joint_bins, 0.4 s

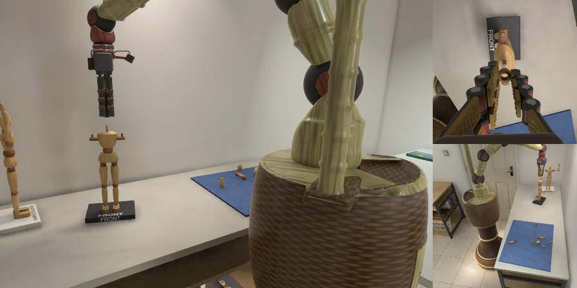R joints -7 24 29 62 0 64 -41, 720 81 1188, 0 -1 -100, 74 -67 0, 16. Torso joints 377. Base. Camera -144 776 1341, 52 -82 -24, -84 -54 3

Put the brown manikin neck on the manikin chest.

131 127 130 130 136 122 122 1 128 128 128 128
